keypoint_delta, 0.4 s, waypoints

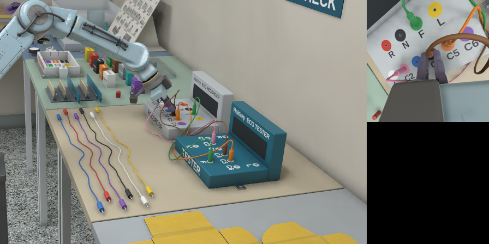R 7 593 1625, 62 78 3, 2 2 -100, 11. Base. Camera 659, 3 37 93, 100 -8 0

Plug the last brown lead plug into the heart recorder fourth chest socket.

R501499500498502510498502490 B500500501
